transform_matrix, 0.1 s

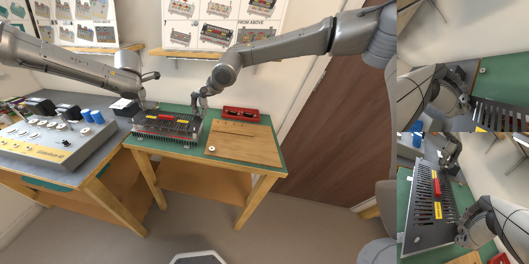R 632 -55 97, -1 0 -100, 83 55 0, 21, tips 16 33 135, 27 68 136, 7 73 135, -11 44 72. L 718 206 98, 0 0 -100, -90 -43 0, 21, tips 16 -33 135, 26 -70 135, 7 -71 137, -11 -44 71. Base. Head -5 41. Camera 141 -9 420, 75 -6 -65, -8 -100 0
right matrix: -0.550 0.835 -0.006 0.632 0.835 0.550 0.002 -0.055 0.005 -0.004 -1.000 0.097; gripper: 0.021; thumb: 0.016 0.033 0.135; index: 0.027 0.068 0.136; middle: 0.007 0.073 0.135; ring: -0.011 0.044 0.072
left matrix: 0.427 -0.904 0.001 0.718 -0.904 -0.427 -0.004 0.206 0.005 0.001 -1.000 0.098; gripper: 0.021; thumb: 0.016 -0.033 0.135; index: 0.026 -0.070 0.135; middle: 0.007 -0.071 0.137; ring: -0.011 -0.044 0.071
base: 0.000 0.000 0.000
head: -0.082 0.708

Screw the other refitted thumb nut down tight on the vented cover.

right matrix: -0.554 0.833 -0.006 0.632 0.833 0.554 0.006 -0.053 0.009 -0.001 -1.000 0.097; gripper: 0.005; thumb: 0.017 0.042 0.132; index: 0.025 0.063 0.134; middle: 0.007 0.068 0.134; ring: -0.011 0.044 0.070
left matrix: 0.432 -0.902 -0.001 0.716 -0.902 -0.432 0.002 0.208 -0.003 0.000 -1.000 0.098; gripper: 0.004; thumb: 0.017 -0.044 0.131; index: 0.025 -0.063 0.134; middle: 0.006 -0.064 0.133; ring: -0.011 -0.044 0.068
